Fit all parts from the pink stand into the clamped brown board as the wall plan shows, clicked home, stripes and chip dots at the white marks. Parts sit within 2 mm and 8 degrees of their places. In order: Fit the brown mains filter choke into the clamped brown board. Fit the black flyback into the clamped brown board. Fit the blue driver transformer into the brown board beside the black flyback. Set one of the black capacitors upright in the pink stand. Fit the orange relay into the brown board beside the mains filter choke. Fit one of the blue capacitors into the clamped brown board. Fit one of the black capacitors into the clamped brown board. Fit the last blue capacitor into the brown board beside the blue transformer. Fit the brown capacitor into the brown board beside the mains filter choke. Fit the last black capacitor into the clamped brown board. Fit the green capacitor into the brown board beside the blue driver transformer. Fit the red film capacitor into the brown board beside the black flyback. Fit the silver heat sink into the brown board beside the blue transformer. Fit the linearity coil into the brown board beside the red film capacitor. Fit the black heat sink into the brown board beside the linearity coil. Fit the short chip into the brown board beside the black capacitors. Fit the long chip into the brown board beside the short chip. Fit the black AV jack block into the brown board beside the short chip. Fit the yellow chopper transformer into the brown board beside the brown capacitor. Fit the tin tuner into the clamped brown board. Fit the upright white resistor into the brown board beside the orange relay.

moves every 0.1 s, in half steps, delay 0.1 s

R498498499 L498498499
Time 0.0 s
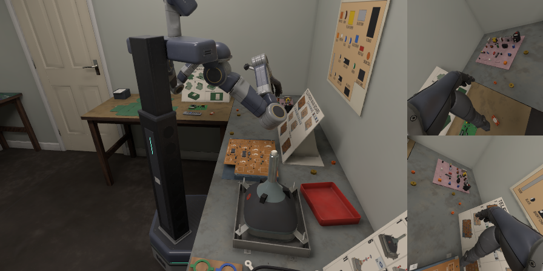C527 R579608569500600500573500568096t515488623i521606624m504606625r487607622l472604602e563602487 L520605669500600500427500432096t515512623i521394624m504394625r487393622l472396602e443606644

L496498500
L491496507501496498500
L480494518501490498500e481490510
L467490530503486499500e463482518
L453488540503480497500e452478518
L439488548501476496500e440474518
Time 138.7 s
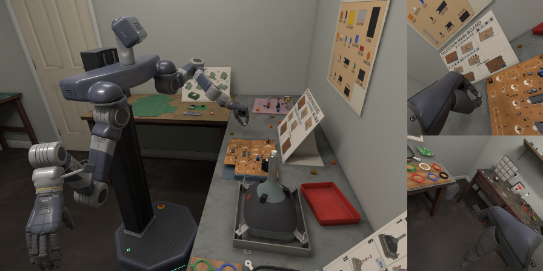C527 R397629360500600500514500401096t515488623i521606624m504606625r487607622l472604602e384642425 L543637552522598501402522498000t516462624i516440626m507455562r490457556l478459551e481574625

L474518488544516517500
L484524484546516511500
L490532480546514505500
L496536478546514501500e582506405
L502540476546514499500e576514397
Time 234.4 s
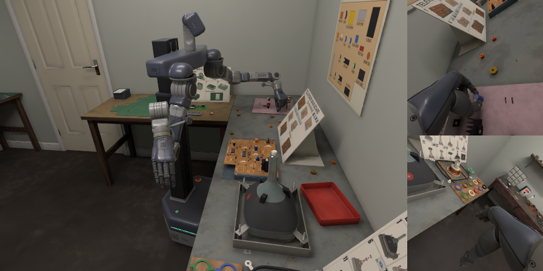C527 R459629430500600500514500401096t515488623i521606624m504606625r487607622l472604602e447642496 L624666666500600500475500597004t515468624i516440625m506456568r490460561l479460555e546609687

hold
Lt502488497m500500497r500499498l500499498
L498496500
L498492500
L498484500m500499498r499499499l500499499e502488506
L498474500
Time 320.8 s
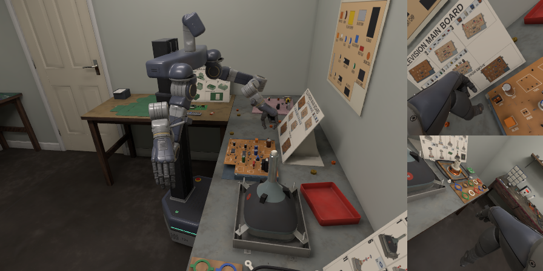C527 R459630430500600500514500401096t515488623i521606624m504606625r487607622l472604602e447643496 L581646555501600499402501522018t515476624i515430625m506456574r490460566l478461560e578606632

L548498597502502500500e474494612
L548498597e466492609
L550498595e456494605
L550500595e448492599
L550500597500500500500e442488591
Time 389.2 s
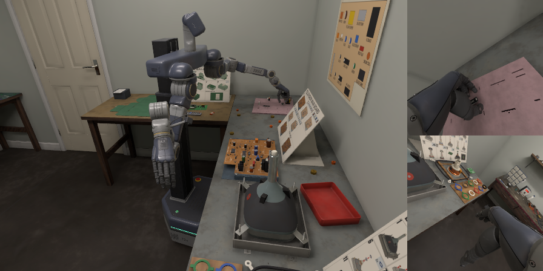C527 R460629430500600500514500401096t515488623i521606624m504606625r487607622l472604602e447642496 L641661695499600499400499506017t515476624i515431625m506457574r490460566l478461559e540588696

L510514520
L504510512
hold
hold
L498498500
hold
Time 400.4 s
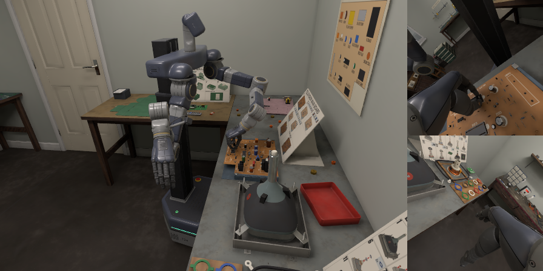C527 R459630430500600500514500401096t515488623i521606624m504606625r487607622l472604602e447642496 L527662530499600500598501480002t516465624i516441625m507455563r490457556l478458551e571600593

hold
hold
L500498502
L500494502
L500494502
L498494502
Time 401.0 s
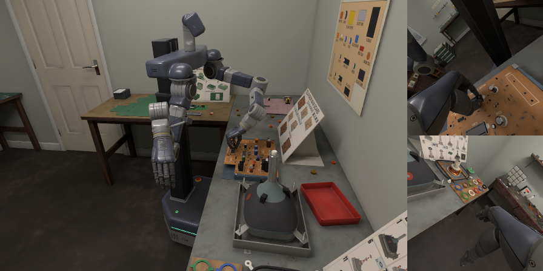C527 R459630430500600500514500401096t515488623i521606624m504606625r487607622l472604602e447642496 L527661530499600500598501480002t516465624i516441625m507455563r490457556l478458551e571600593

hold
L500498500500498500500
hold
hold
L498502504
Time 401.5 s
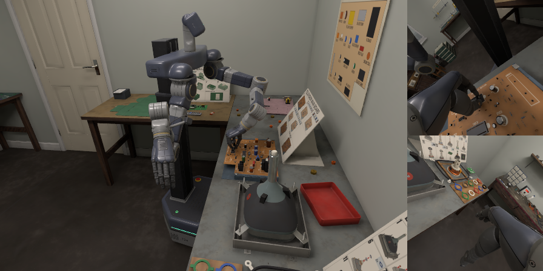C527 R459630430500600500514500401096t515488623i521606624m504606625r487607622l472604602e447642496 L527661529499600500598501480002t516465624i516441625m507455563r490457556l478458551e571599593

Le500494498
L500504502
hold
L498504502
L498504502
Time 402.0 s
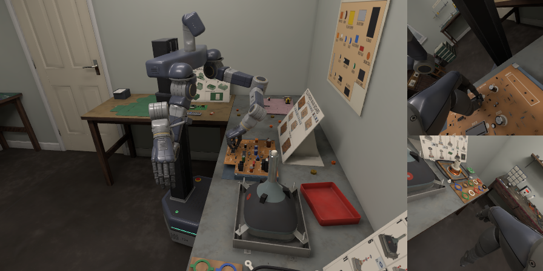C527 R459630430500600500514500401096t515488623i521606624m504606625r487607622l472604602e447642496 L527662529499600500598501480002t516465624i517441625m507455563r490457556l478458551e571599593

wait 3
Lt500496499i500504499
Lt499500500i500501500
Lt500502500i500499500
Lt500503500i500497500
hold
hold
Lt500501500m500500503r500500503l500501503
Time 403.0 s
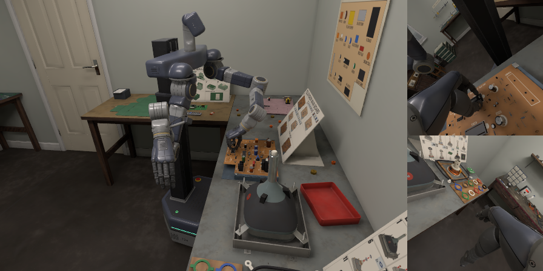C527 R459630430500600500514500401096t515488623i521606624m504606625r487607622l472604602e447642496 L527662529499600500598501480007t516469624i516438626m507455563r490457556l478458551e570599593

Li499499500m500500505r500501504
Lt499501500m500503506r501503505l501502506
Lm500501506r500502505l500501503
L500494504m500499504r500500504l500500503
L500482504m500499504r500499503l500500502
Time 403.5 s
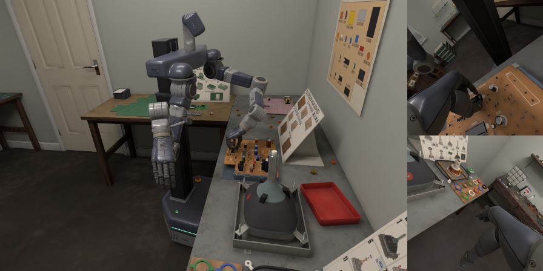C527 R459630430500600500514500401096t515488623i521606624m504606625r487607622l472604602e447642496 L527662529499600500598501480008t515470624i515436626m507457570r490460563l478460556e570599593

L498480496500500498500r500500502
L494488486r500500502
L492496486500502498500m500500501l501500501
Lr500500501
L500500500
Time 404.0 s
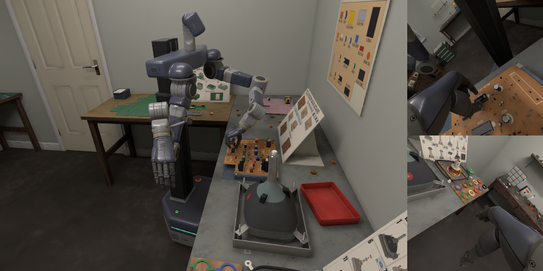C527 R459630430500600500514500401096t515488623i521606624m504606625r487607622l472604602e447642496 L526659527500600500598500479008t515470624i515436626m507457574r490459566l478460559e569598591

Ll500501501
hold
Lt500495500i500506500
hold
Lt500495500i501506500
Lt500496500i501506500
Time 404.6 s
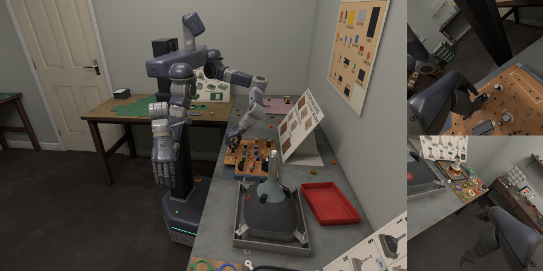C527 R459630430500600500514500401096t515488623i521606624m504606625r487607622l472604602e447642496 L527659527500600500598500479003t515466624i516441626m507457574r490460566l478461560e569598591

Lt500496500i501506500
Lt500496500i501506499
Lt500496500
Lt500495500
Lt500496499i500505499
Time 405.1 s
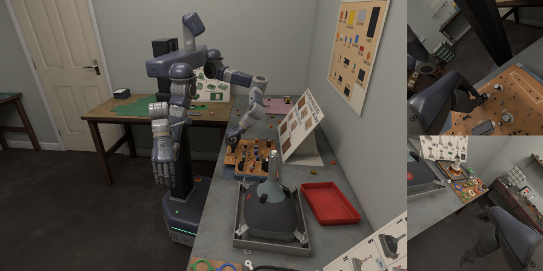C527 R459630430500600500514500401096t515488623i521606624m504606625r487607622l472604602e447642496 L526659527500600500598500479000t515461625i517448625m507457574r490460566l478461560e569598591

Lt500493497i501508497m500500497r500500497l501500497
Lt500496498i501506498
Lm500500497r500500497
L500502502i501505499m500500497r500500497l500499498
L500504502r500499498
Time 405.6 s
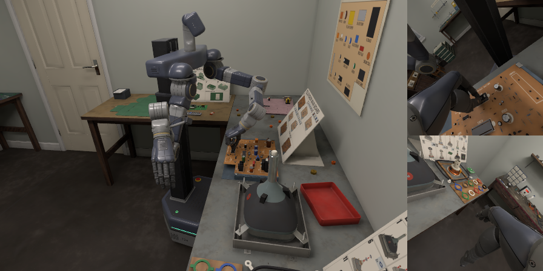C527 R459630430500600500514500401096t515488623i521606624m504606625r487607622l472604602e447642496 L527659527500600500598500479000t515460624i517449625m507457571r490460563l479461557e569598591

L498508502r500499498
L498512502l500500499
L500514502
L500518502t501491497i501509497
L500522502t501490497i501510496r500500501l500500501
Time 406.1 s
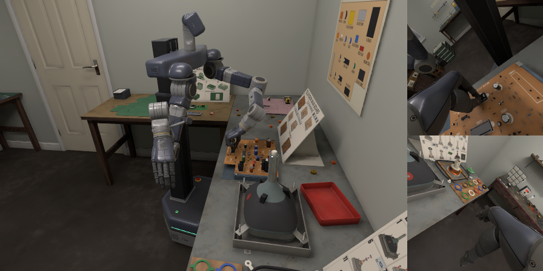C527 R459629430500600500514500401096t515488623i521606624m504606625r487607622l472604602e447642496 L526661527500600500598500479000t515460624i517449625m507456569r490459561l478460555e569599590

L502528502t501489497i502511496
L502530502t501488496i502512495
Lt501487496i502513495e498506498
Lt501486495i502515494r500500499
Lt502485495i503516494l501500499
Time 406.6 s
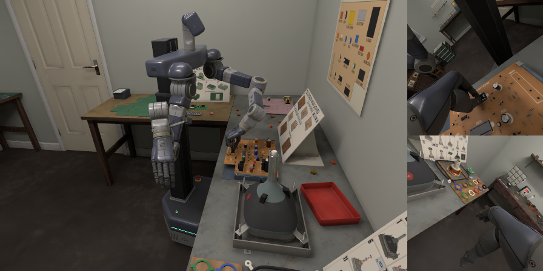C527 R459630430500600500514500401096t515488623i521606624m504606625r487607622l472604602e447642496 L526661527500600499598500479000t515460624i517449625m507456569r490459562l478460556e569599590

L500526502t502484494i503517493
L500518502t502483493i503518492m500500499
L500510502t502482493i503519492
L502504504t502481492i503520491r500499499
L502500504t502480492i503521490m500500499l500499499
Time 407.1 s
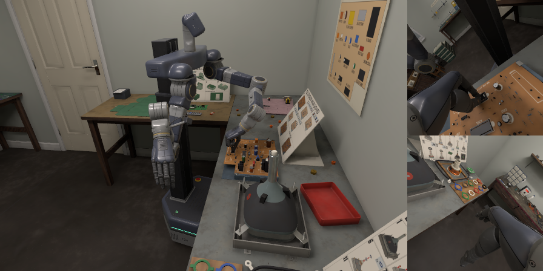C527 R459630430500600500514500401096t515488623i521606624m504606625r487607622l472604602e447643496 L526661526500600500598500479000t516459624i518450625m507456568r490459561l479460555e569598590

Lt502479491i503522489
Lt503478491i504523489r499500499
Lt504476490i505524488m500499499l500500499
Lt503476489i504526487r500500499
Lt503475488i505527486
Lt503474488i505528486m500500499
L502492504500496500500t503477490i504524488
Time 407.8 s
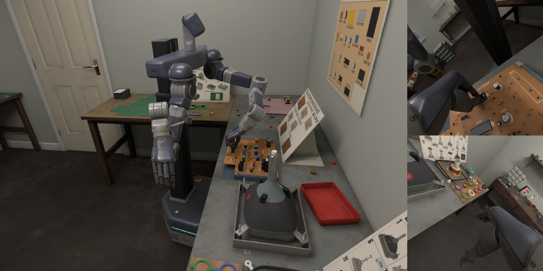C527 R459629430500600500514500401096t515488623i521606624m504606625r487607622l472604602e447642496 L526661527500600500598500479000t515459624i517449626m507456566r490458559l478459553e569598590

L504474504500492500500t502492496i502508496m500501503r500500502l500500502
L510464510500476500500t501510500i498488501m499500506r500501505l500500503
L518472518500454500500t501516501i497483500m499500506r500501503l500500504e533490559
L526482524500442500500m500500505r500500502l500500502e537492577
L528488526498438500500r500500502l500500502e533496583
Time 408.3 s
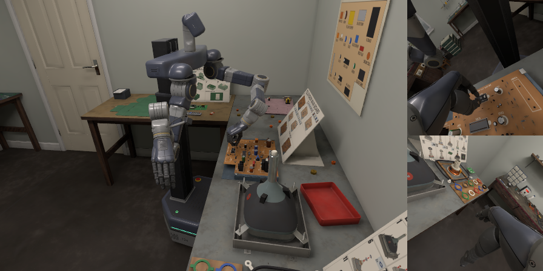C527 R459630430500600500514500401096t515488623i521606624m504606625r487607622l472604602e447642496 L529656528500600500600500499002t515465624i516441626m506456571r490459563l478459556e574597598

L528492526498438500500t500503500i500497500e527496582
L529492529500438500500r500500502e521494582
L529494531500438500500r500500502l500501501e517488582
L531496531500436500500r500501502l501502501e513480580
L533496533500436500500l501501501e509472578
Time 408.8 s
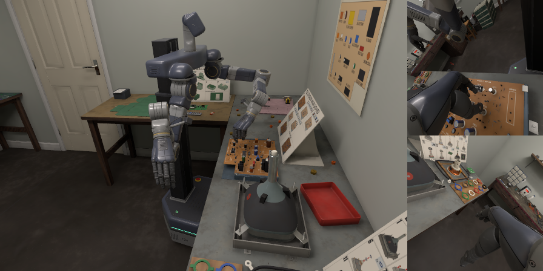C527 R459630430500600500514500401096t515488623i521606624m504606625r487607622l472604602e447642496 L537653536500600500583500556014t515474624i515433625m507456574r490459565l478460558e581594621

L535496535500438502500e503470570
L535496537500438500500e501462568
L537498539500438500500e497462562
L539498541500438500500e493466556
L539498543500436500500
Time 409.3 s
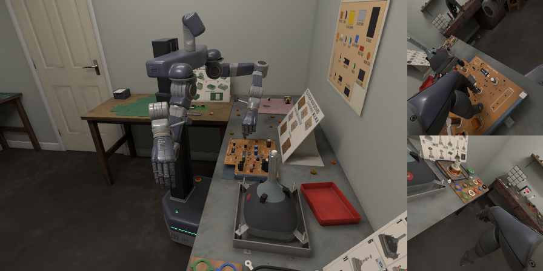C527 R459630430500600500514500401096t515488623i521606624m504606625r487607622l472604602e447642496 L548653545500600500537500593014t515474624i515433625m507456574r490460567l479461559e582585641

L541498547500436500500
L545498549500436500500
L547500553500436500500
L547500555500436500500
L549498559500436500500
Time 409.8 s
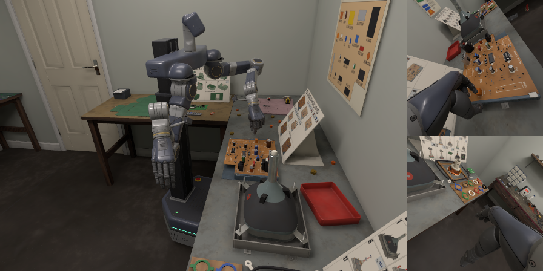C527 R459629430500600500514500401096t515488623i521606624m504606625r487607622l472604602e447642496 L560652558500600500477500597014t515474624i515433625m507456574r490460567l479461559e577586658

L551500565500438500500e469524547
L553502569502438500500e471518545
L553502575502438500500e467522541
L553500581502436500500e465520545
L555500585502436500500e465514541
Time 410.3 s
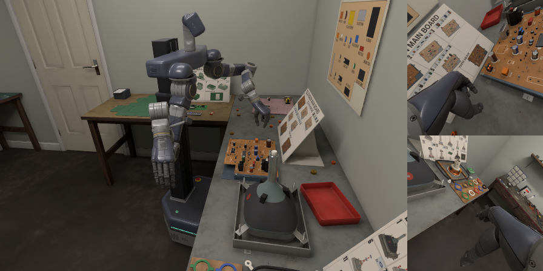C527 R459630430500600500514500401096t515488623i521606624m504606625r487607622l472604602e447642496 L574653576500600499426500567014t515474624i515433625m507456574r490460567l479461559e568594672

L552502589502438498500e465508541
L550504593502440498500e463506539
L546504597502442500500e459508537
L544504599500444500500e457504535
L540504599500446500500e457502535
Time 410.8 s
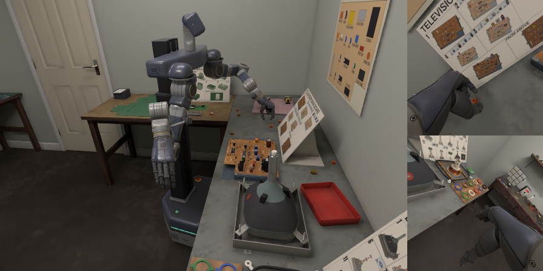C527 R459629430500600500514500401096t515488623i521606624m504606625r487607622l472604602e447642496 L589653601500600500401500514014t515474624i515433625m507456574r490460567l479461559e556597684

L538502601502446500500e461502529
L534502601502448500500e462506525
L532504601500450500500e462502523
L530506603500452500500e464498521
L526504604502452500500
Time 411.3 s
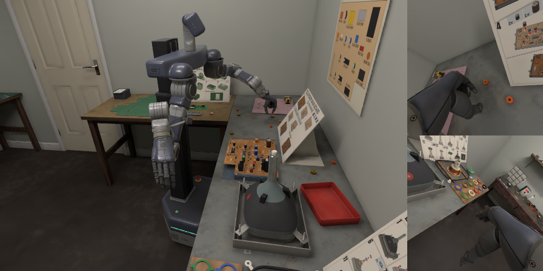C527 R459629430500600500514500401096t515488623i521606624m504606625r487607622l472604602e447642496 L599654628500600499407500464014t515474624i515433625m507456574r490460567l479461559e544598692

L524504602502454500500
L522506602500456500500e470502513
L520508604500458500500e472498513
L518506606502460500500e476500510
L516508604502462500500e480500508
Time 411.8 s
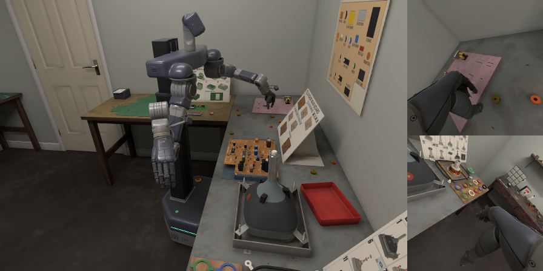C527 R459629430500600500514500401096t515488623i521606624m504606625r487607622l472604602e447642496 L606656657500600499431499428014t515474624i515433625m507456574r490460567l479461559e535598697

L514512604500464500500e480500508
L512512600500470498500e482502506
L508512590502476498500e484500506
L505514574502484500500
L503514556502490500500
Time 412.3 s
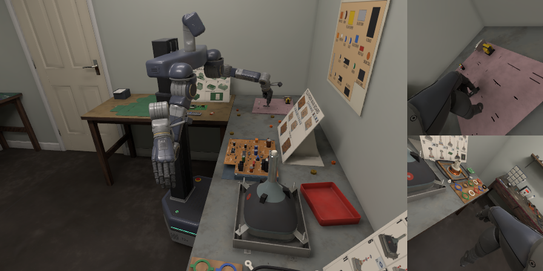C527 R460629430500600500514500401096t515488623i521606624m504606625r487607622l472604602e447642496 L610659685500600499456500410014t515474624i515433625m507456574r490460567l479461559e530598699

L501516536500494498500
L500518522
L500514510
hold
L498500500
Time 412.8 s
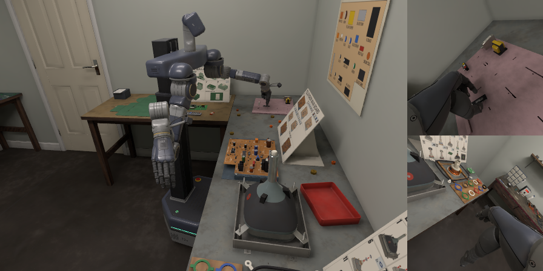C527 R459629430500600500514500401096t515488623i521606624m504606625r487607622l472604602e447642496 L611664694500600500461500408014t515474624i515433625m507456574r490460567l479461559e528600699

hold
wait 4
L498498498
hold
hold
hold
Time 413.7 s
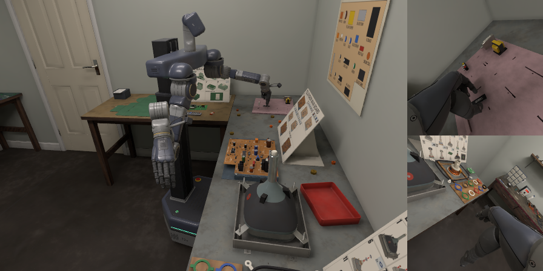C527 R459629430500600500514500401096t515488623i521606624m504606625r487607622l472604602e447642496 L611664694500600500461500408014t515474624i515433625m507456574r490460567l479461559e528601699

L498506500
L498512500
L498512500500502500500
L498510500
L498510502
L498508500
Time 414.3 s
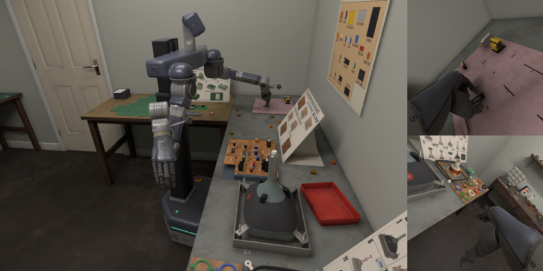C527 R460629430500600500514500401096t515488623i521606624m504606625r487607622l472604602e447642496 L611667694500600500460500408014t515474624i515433625m507456574r490460567l479461559e528602698

L498504500
hold
hold
L498502500t500495500i500505500
hold
Lt500495500i500505500
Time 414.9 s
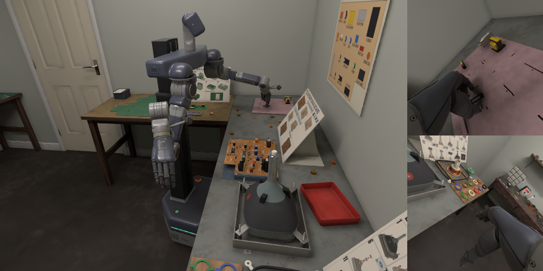C527 R459629430500600500514500401096t515488623i521606624m504606625r487607622l472604602e447642496 L611668694500600500460500408012t515472624i515434626m507456574r490460567l479461559e528603698

Lt500495500i501506500
Lt500496500i501506500
Lt500495500i501507500
Lt500495500i501507500
Lt500497499i500506498r500500499
